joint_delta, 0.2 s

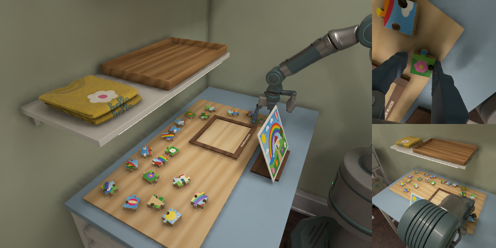R joints -11 23 110 0 46 -108, 516 98 21, -1 0 -100, -88 -48 0, 57. Torso joints 18. Base. Camera 53 1124 694, 60 -59 -54, -71 -71 -1

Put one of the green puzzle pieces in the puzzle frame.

R498496505495493505460
